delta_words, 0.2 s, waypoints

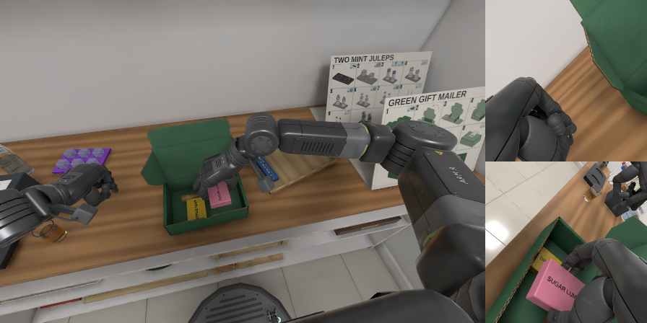R -63 474 289, -3 99 12, -97 0 -26, 50, tips 15 15 124, 24 79 125, 7 80 125, -11 42 56, -22 42 51. L -330 444 273, 1 96 26, -5 26 -96, 0, tips 21 -44 80, 18 -48 124, 6 -44 74, -10 -40 66, -22 -39 60. Base. Head -12 48. Camera 1384, 1 77 64, 100 -1 0

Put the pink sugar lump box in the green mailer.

R down 30 close 15t503535490i498481497m499482495r500500500l500500500 L right 0 tipaway 0t500500500i499499500m500500500r500500500l500500500 B500500500
